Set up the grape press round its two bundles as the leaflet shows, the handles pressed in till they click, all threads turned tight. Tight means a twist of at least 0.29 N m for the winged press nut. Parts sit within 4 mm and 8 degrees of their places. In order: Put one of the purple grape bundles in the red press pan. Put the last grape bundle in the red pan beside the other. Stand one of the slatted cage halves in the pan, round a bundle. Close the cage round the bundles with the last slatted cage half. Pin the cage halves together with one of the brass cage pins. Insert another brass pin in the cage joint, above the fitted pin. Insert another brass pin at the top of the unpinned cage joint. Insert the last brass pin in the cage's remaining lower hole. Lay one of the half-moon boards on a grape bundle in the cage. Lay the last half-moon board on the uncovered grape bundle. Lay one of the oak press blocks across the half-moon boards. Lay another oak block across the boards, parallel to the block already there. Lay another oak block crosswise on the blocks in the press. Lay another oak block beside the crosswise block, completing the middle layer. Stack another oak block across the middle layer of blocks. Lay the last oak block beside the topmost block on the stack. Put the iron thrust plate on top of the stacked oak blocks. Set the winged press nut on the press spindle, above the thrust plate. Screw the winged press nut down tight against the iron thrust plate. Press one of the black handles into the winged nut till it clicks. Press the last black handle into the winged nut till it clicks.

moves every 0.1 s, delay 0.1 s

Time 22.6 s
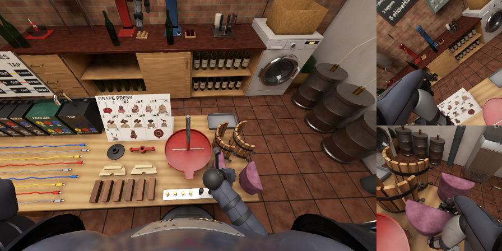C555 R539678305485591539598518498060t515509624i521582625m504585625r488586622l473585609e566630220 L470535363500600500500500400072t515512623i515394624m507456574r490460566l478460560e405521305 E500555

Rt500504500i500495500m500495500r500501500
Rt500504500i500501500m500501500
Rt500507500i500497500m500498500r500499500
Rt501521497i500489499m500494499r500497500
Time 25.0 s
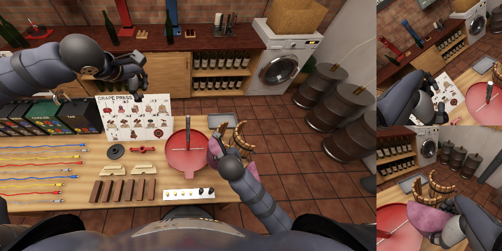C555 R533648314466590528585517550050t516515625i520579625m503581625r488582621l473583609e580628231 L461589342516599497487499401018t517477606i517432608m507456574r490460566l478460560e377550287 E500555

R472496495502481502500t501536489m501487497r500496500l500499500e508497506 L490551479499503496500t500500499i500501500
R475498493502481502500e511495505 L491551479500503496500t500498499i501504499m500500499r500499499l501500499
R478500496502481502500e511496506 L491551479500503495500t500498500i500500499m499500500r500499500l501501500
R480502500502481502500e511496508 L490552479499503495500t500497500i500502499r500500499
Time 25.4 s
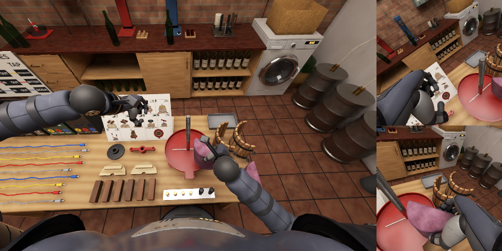C555 R522647313458589520569517570050t516515624i520579625m503581625r487582621l473583609e582628236 L457609335521598496483499401016t517476606i517434608m507456574r490460566l479460559e371559275 E500555

R481503504502481502500e511496512 L489552480499503496500t500499501i499498501m500500501r500500501
R483504509502481502500e512494516 L490548482500503496500
R486505513502482502500e512493519 L492542484500503496500
R489507516501482502500 L495531488500502497500
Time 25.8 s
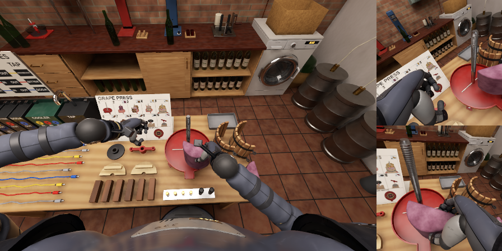C555 R512650315452588507543516589050t516515624i520579625m503581625r487582621l473583609e587626241 L453633325528596493477500403014t517473607i517433608m506456574r490460566l479461560e367565265 E500555

R490508519501481502500 L497519492
R492509523501481502500 L498508496500501499500
R493509525501482503500
R495507522501485503500t500536489l500499500 L500500500500500500500
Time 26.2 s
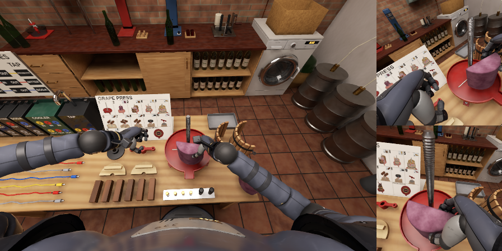C555 R507655324451587493515516597050t516515624i520579625m503581625r487582621l473583609e590623252 L452641322530595492475500403014t517474607i517433608m506456574r490460566l479461560e366567262 E500555

R497504516501489502500
R499500509501494501500
R500498503
hold
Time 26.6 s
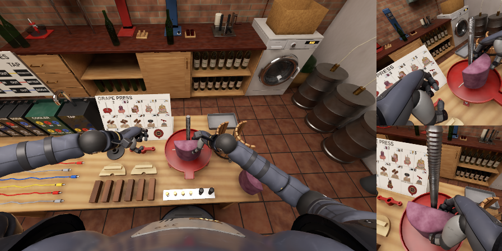C555 R506657329451586487501515599050t515515624i520579625m503581625r487582621l473582609e592620259 L452641322530595492475500403014t517474607i517433608m506456574r490460566l479461560e366567262 E500555

hold
hold
hold
R500497499
hold
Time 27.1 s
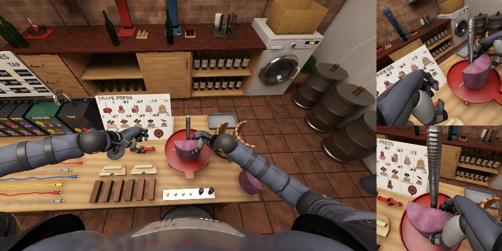C555 R506657329451586487501515599050t515515624i520579625m503581625r487582621l473582609e592620260 L452641323530595492475500403014t517474607i517433608m506456574r490460566l479461560e366567262 E500555

R500497499500500502500
hold
hold
R501499501
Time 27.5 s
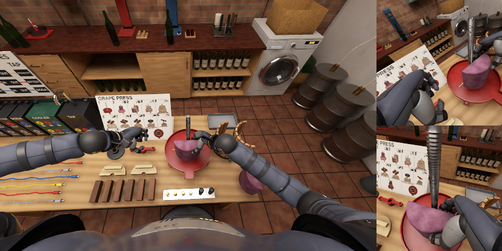C555 R506657329450586487501515599050t515515624i520579625m503581625r487582621l473582609e592620259 L452641323530595492475500403014t517474607i517433608m506456574r490460566l479461560e366567263 E500555

R502500502501499501500
R503501502501498502500
R503501502
R502501501500499502500
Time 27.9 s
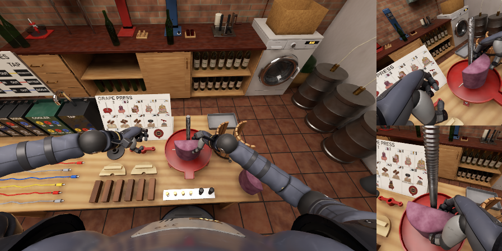C555 R506658330449585487499515599050t515515624i520579625m503581625r487582621l473582609e593619259 L452641323530595492475500403014t517474607i517433608m506456574r490460566l479461560e366567262 E500555

R501501500
R501501499
R500501499
Rm502487497r499496501l499499500
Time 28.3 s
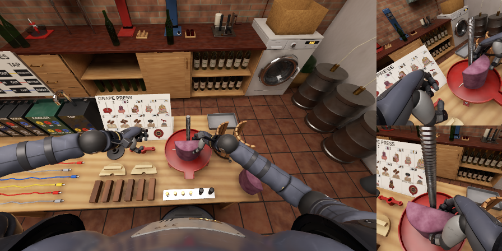C555 R507660330449585486499515599050t515515624i520579625m503581625r487582621l473582609e593619259 L452641323530595492475500403014t517474607i517433608m506456574r490460566l479461560e366567262 E500555

hold
hold
R500500500500500500500t501519497i500488499m500493499r500498500
Rt501500500i500499500m499500500r501500500l501500500
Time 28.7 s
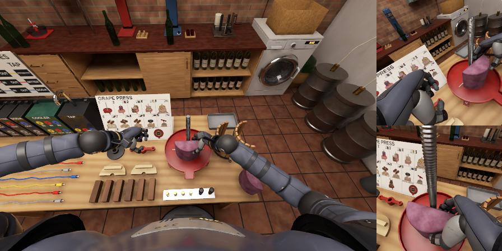C555 R506660330449585486499515599050t515515624i520579625m504581625r487582622l472582609e593619259 L452641323530595492475500403014t517474607i517433608m506456574r490460566l479461560e366567262 E500555

R501499499t500499500i500502500m500502500r500502500l500501500
Rt500498500i500503500m500503500r500503500l501501500
Rt500498500i500504500m500504500r500504500l500505500
Rt500493500i500505500m500505500r500505500l500504500
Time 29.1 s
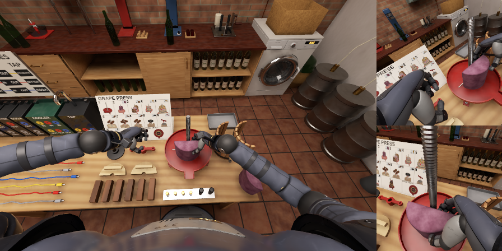C555 R506660330449585487498515599056t515512624i520582626m504583625r487585622l473584609e593619259 L452641323530595493475500403014t517474607i517433608m506456574r490460566l479461560e366567263 E500555

Rt500496500i500502500m500502500r500501500
Rt500499500m501498500r501498500
R504500502500498500500
R509499504501493500500
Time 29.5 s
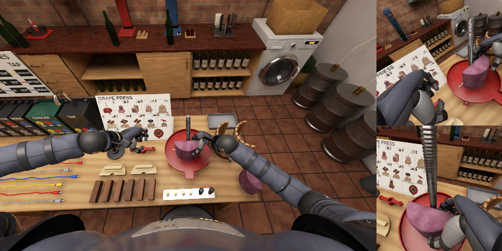C555 R507660330449585486498515599062t515508624i520585626m504585625r487586622l473587609e593619259 L452641323530595493475500403014t517474607i517433608m506456574r490460566l479461560e366567263 E500555

R515498506501488499500t500501500i501500500
R520498508501484499500
R523497509501482500500
R524497509502481500500
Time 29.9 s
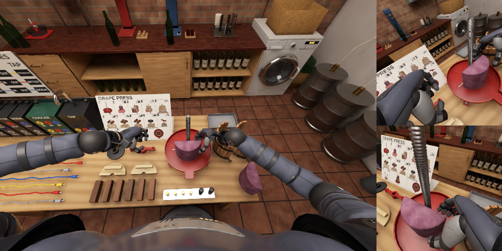C555 R514659333453586478479513597061t515509624i521585626m504584625r488585622l473587609e600613264 L452641323530595493475500403014t517474607i517433608m506456574r490460566l479461560e366567263 E500555

R525496507502481500500
R525496504501481500500
R526496499502482500500
R527497492502482500500
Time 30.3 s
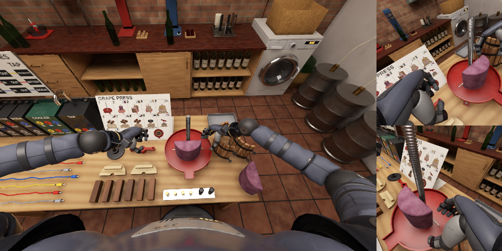C555 R525658335461586468453511587061t515509624i521585626m504584625r488585622l473587609e608604270 L452641323530595493475500403014t517474607i517433608m506456574r490460566l479461560e366567263 E500555

R528497485502481500500t500492500i500509500m500509500r500509500l500507498
R530496477501481500500
R532496472501481500500
R532497470501481501500
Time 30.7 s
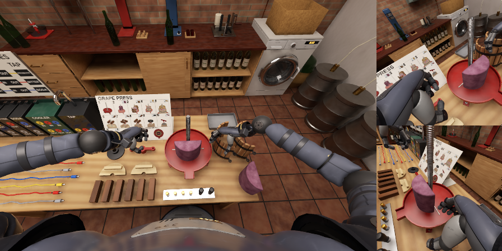C555 R538657327471587461430509571075t515502625i521593626m504592626r488593622l473594607e615598268 L452641323530595493475500403014t517474607i517433608m506456574r490460566l479461560e366567263 E500555

R532497470501481501500l500501500
R533497470501481501500
R534496472501481501500
R534497473501481501500
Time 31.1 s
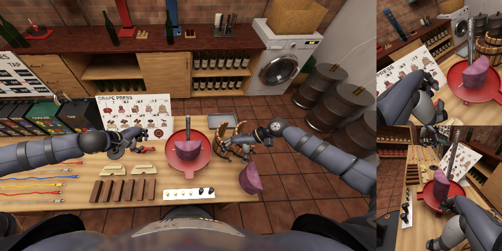C555 R553655314482588456413506549078t515501624i521593626m504593625r488594622l473595607e622592261 L452641323530595493475500403014t517474607i517433608m506456574r490460566l479461560e366567263 E500555

R530499476501481501500
R526502481501481501500
R521505487501481501500e501496504
R518508492500481501500
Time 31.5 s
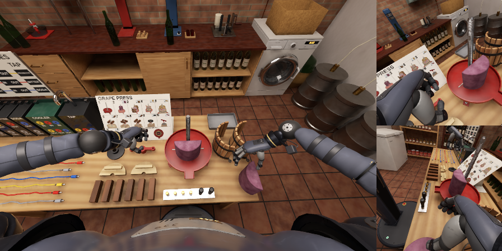C555 R566655304493589455403504522078t515501624i521593626m504593625r488594622l473594607e626587257 L452641323530595493475500403014t517474607i517433608m506456574r490460566l479461560e366567263 E500555

R515510495500481501500 L500500500
R512511497501481501500
R511512499501481501500
R510513500501481501500
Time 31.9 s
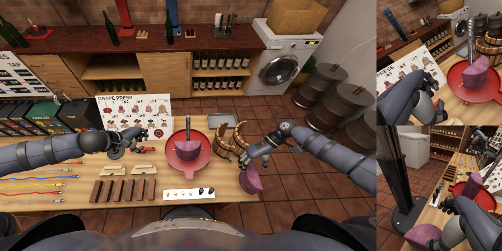C555 R573660302504589456400502494078t515501624i521593626m504593625r488594622l473594607e624589261 L452641323530595493475500403014t517474607i517433608m506456574r490460566l479461560e366567263 E500555

R508513501500483501500
R506511503500485500500
R504508502500489500500
hold
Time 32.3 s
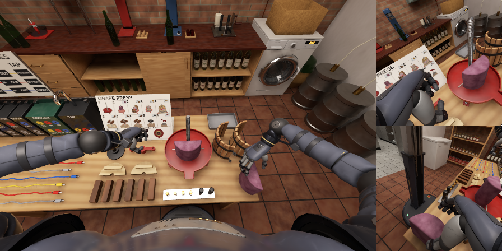C555 R576665303514590458405500469078t515501624i521593626m504593625r488594622l473594607e619593267 L452641323530595493476500403014t517474607i517433608m506456574r490460566l479461560e366567263 E500555

R500501499
hold
hold
hold
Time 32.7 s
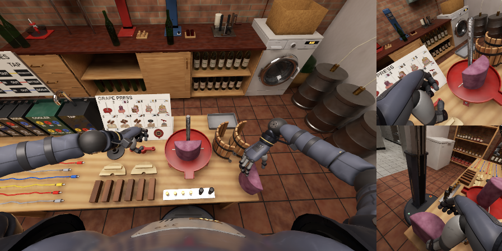C555 R576665303515590458405500467078t515501624i521593626m504593625r488594622l473594607e618593268 L452641323530595493475500403014t517474607i517433608m506456574r490460566l479461560e366567263 E500555

hold
R500501501
hold
hold
hold
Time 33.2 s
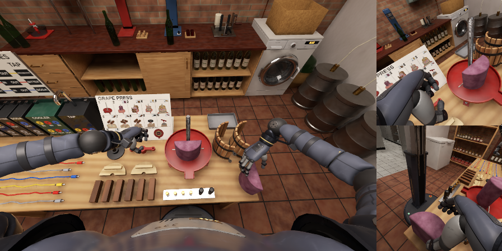C555 R577666303515590458405500468078t515501624i521593626m504593625r488594622l473594607e618594268 L452641323530595493475500403014t517474607i517433608m506456574r490460566l479461560e366567263 E500555

R501503500501499500500
R501508500
R500514499
R500518499
R500519500
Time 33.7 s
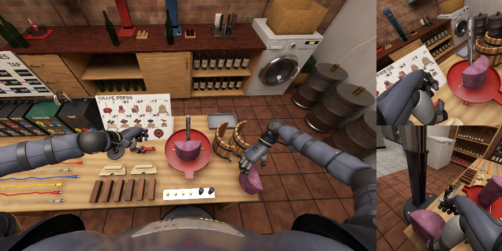C555 R577669303515590459406500467078t515501624i521593626m504593625r488594622l473594607e617595268 L452641323530595493475500403014t517474607i517433608m506456574r490460566l479461560e366567263 E500555

R500518501t500504500i500497500m500496500r500497500l500496502
R500514500t500505500m500495500r500496500l500495502
R500510500i500497500m500495500r500496500
R500505500t500505500i500497500m500495500r500496500l500494501
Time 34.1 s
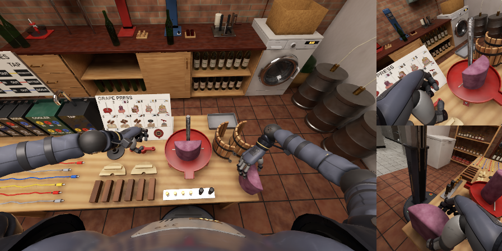C555 R577677303515590459406500467072t515504624i521591626m504590625r488592622l473591609e613598269 L452641323530595493475500403014t517474607i517433608m506456574r490460566l479461560e366567263 E500555

R500502500t500504500i500497500m500495500r500496500l500496500
Rt500504500i500497500m500495500r500496500l500497500
Rt500504500i500501500m500495500r500495500l499497500
Rt500504500m500495500r500495500l499496500
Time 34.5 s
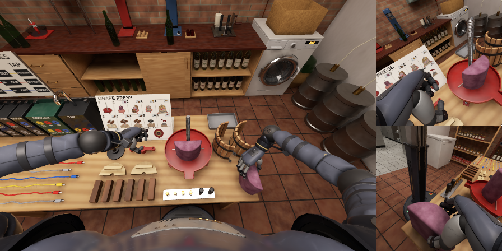C555 R577678303515590459406500467063t515508624i521589626m504584625r488587622l473585609e613599269 L452641323530595493475500403014t517474607i517433608m506456574r490460566l479461560e366567263 E500555

Rt500504500m499500500r500495500l500496500
Rt500501500m500499500r500498500l500501500
Rt501514499i499493500m500495499
Rt502527495i499485499m500490498
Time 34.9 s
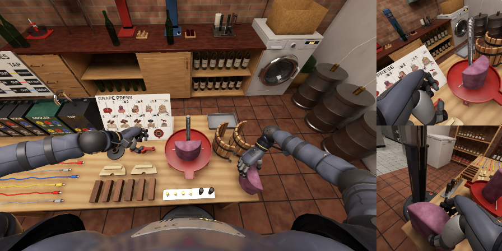C555 R577678303515590459406500467060t515511624i521590626m504583626r488581622l472582610e613599269 L452641323530595493475500403014t517474607i517433608m506456574r490460566l479461560e366567263 E500555

Rt503536491i499481499m500487497
hold
Rt502536490i500479498m501484497r500497500l500496500
Ri500478498
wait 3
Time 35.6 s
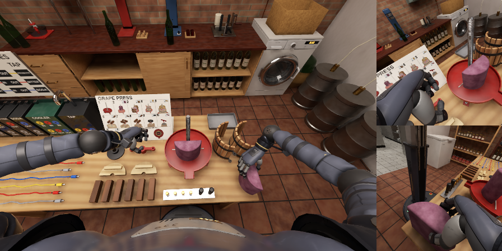C555 R577678303515590459406500467055t515515624i521587626m504583626r488578622l472580610e613599269 L452641323530595493475500403014t517474607i517433608m506456574r490460566l479461560e366567263 E500555

R499498500
R497493500500502500500
R494486502500506500500
R489473505500512500500
R485462507499516500500
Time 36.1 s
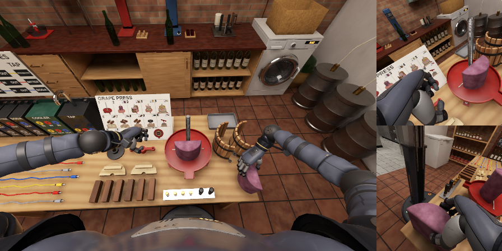C555 R575676303513590459404500471055t513515624i521587626m504583626r488578622l472580610e614598268 L452641322530595492475500403014t517474607i517433608m506456574r490460566l479461560e366567262 E500555

R482453509499518500500e517482493
R481449511499518500500e516480494
R481448514499518500500e514481495
R481450516499518500500t507535490i499479498e511484497
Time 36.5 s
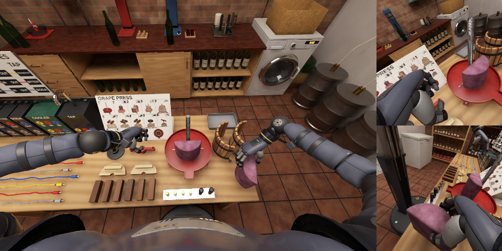C555 R568658307502590456400501496055t512515624i521587626m504583626r488578622l472580610e621591265 L452640323530595493475500403014t517474607i517433608m506456574r490460566l479461560e366567263 E500555

R480452521499519501500e506488502
R478456526499519501500e501492507
R476463532499519501500e496496513
R475469537499519501500e492500518
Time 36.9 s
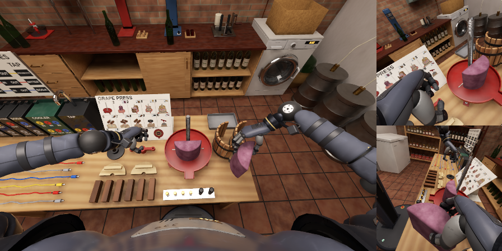C555 R559638316490589456403501524055t514515624i521587626m504583626r488578622l472580610e623586265 L452640323530595493475500403014t517474607i517433608m506456574r490460566l479461560e366567263 E500555

R474475542499519501500e488503522
R474479544499518500500e484504525
R474482545500518500500e482503526
R473484545500518501500e481502525
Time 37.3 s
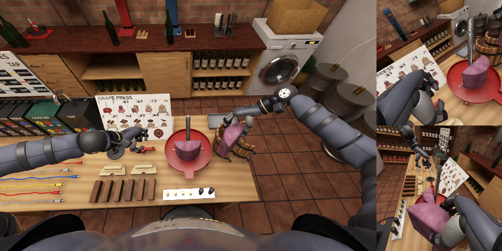C555 R547627334478589459413501550055t514515624i521587626m504583626r488578622l472580610e618587274 L452640322530595492475500403014t517474607i517433608m506456574r490460566l479461560e366567262 E500555

R471489542500519501500e479503525
R468496538500519501500e479505521
R464509530500519501500e479509516
R462520521500518500500
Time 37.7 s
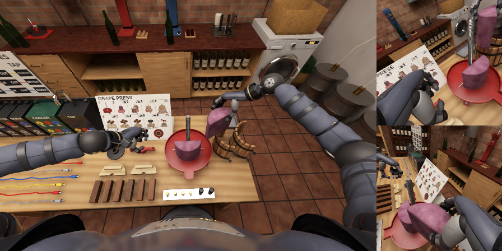C555 R534624353466588467430500572055t514515624i521587626m504583626r488578622l472580610e609589285 L452641322530595492476500403014t517474607i517433608m506456574r490460566l479461560e366567262 E500555

R462531509500516500500
R464538500501513501500
R466542493501511501500
R469542491501511500500
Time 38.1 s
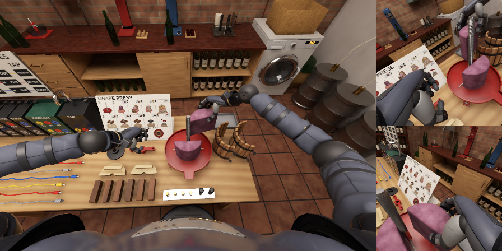C555 R518637359459588475449501586055t514515624i521587626m504583626r488578622l472580610e600596288 L452641322530595492475500403014t517474607i517433608m506456574r490460566l479461560e366567262 E500555

R472539488500510500500
R476533486500510501500
R484521485501508501500
R491509486501506500500
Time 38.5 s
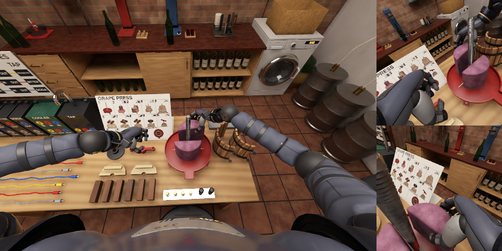C555 R505654355455587482463501593055t514515624i521587626m504583626r488578622l472580610e592606284 L452641322530595492475500403014t517474607i517433608m506456574r490460566l479461560e366567262 E500555

R497501492
hold
R501498500500500501500
hold
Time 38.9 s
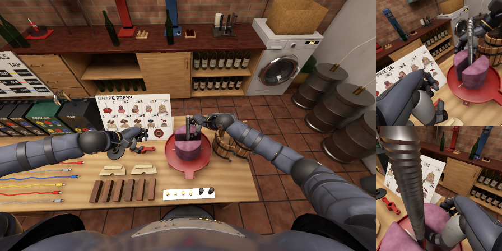C555 R502657352454588485469500595055t514515624i521587626m504583626r488578622l472580610e591609281 L452641323530595493475500403014t517474607i517433608m506456574r490460566l479461560e366567263 E500555

R500498499
hold
R500499497499501501500
R501501496498502501500
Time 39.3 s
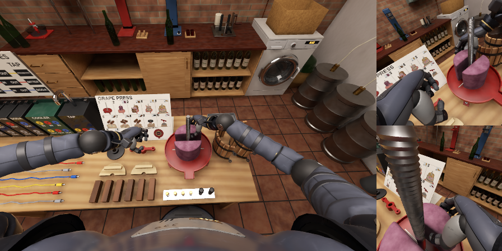C555 R503657352454587485469500595055t514515624i521587626m504583626r488578622l472580610e591610280 L452641322530595492475500403014t517474607i517433608m506456574r490460566l479461560e366567262 E500555

R501502495498502502500
R500502496498502502500
R500501498
R500501499
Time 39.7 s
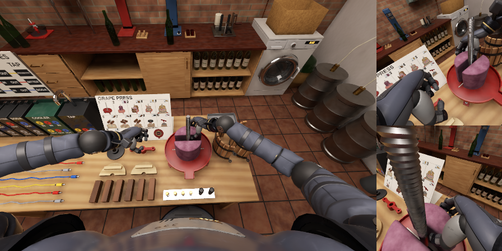C555 R503659350452586483472503596055t514515624i521587626m504583626r488578622l472580610e591611279 L452641322530595492475500403014t517474607i517433608m506456574r490460566l479461560e366567262 E500555

R501501499
R501501499
hold
hold
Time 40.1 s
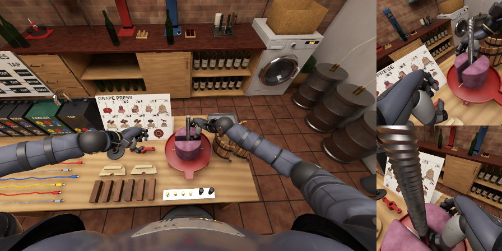C555 R502661350452586483472503596055t514515624i521587626m504583626r488578622l472580610e591611279 L452641322530595492475500403014t517474607i517433608m506456574r490460566l479461560e366567262 E500555

R500501499t503519497i499489500m500491499
Rt500499500i499500500m500499500
Rt500499500i500502500m500502500r500502500l500502500
Rt500498500i500503500m500503500r500503500l500503500
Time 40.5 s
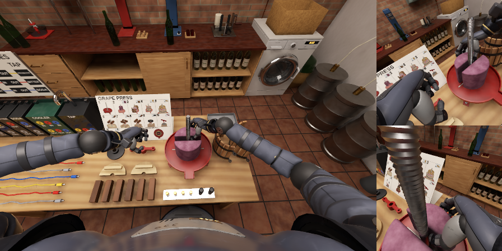C555 R502661350452586484472502596058t514512624i521588626m504583626r488578622l472580610e591611279 L452641323530595493475500403014t517474607i517433608m506456574r490460566l479461560e366567263 E500555

R501501500t500498500i500504500m500504500r500505500l500505500
Rt500490500i500508500m500507500r500510500l500509499
Rt501488500i500506500m500505500r500510500l500509499
Rt501493500i500501500r500506500
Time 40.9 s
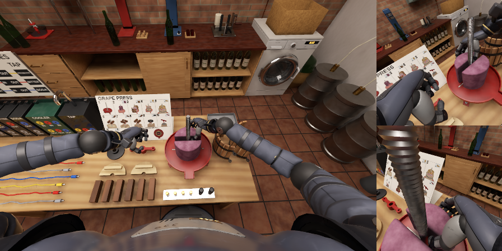C555 R502661350451586483472502596072t514506625i521595626m504590626r488587622l472588609e591611279 L452641323530595493475500403014t517474607i517433608m506456574r490460566l479461560e366567263 E500555

R500497500500498499500t501498500i500497500
R501491501500494499500i500495500
R502485503500489498500t501500500i500496500
R503480506500485498500
